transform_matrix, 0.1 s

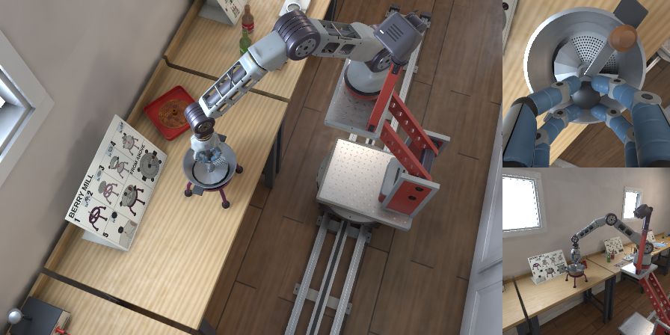R 592 503 236, 0 1 -100, -81 -59 -1, 11, tips 18 -13 146, 18 14 146, -18 13 146, -18 -12 146. Base. Camera 156 1130 1703, 17 -39 -91, -94 -35 -2
matrix: 0.591 -0.806 0.002 0.592 -0.806 -0.591 0.007 0.503 -0.004 -0.006 -1.000 0.236; gripper: 0.011; thumb: 0.018 -0.013 0.146; index: 0.018 0.014 0.146; middle: -0.018 0.013 0.146; ring: -0.018 -0.012 0.146
base: 0.000 0.000 0.000

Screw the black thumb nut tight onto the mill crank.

matrix: 0.592 -0.806 0.009 0.592 -0.806 -0.592 0.010 0.503 -0.003 -0.013 -1.000 0.236; gripper: 0.000; thumb: 0.018 -0.006 0.143; index: 0.018 0.003 0.142; middle: -0.018 0.002 0.142; ring: -0.018 -0.002 0.141
